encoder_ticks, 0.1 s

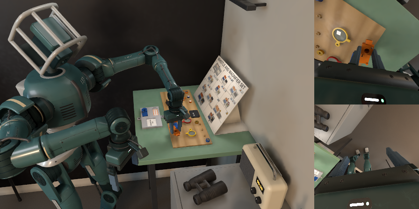R joints 111 43 -96 89 -75 98 -133, 495 -223 260, 0 0 -100, 0 -100 0, 110. L joints 99 55 -116 101 92 -71 2, 457 288 56, 0 0 -100, -68 -74 0, 31. Torso joints 465. Base. Camera 871 -718 904, -38 75 -54, 90 43 -4
3306,2534,951,3061,1194,3161,529,110,3176,2675,730,3199,3091,1237,2071,31,465,0,0,2048

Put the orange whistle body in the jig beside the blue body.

3305,2535,951,3062,1193,3160,530,110,3186,2744,718,3256,3068,1234,2289,1,465,0,0,2048
